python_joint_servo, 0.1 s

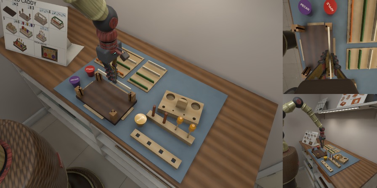R joints -21 14 33 96 0 37 -93, 526 195 115, 0 0 -100, 91 41 0, 5. Torso joints 312. Base. Camera 358 -326 695, 32 52 -79, 87 -49 3
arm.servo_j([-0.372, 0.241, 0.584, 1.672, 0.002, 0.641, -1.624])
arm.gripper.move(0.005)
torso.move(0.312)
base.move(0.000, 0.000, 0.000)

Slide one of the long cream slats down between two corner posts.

arm.servo_j([-0.373, 0.248, 0.591, 1.672, 0.002, 0.627, -1.623])
arm.gripper.move(0.000)
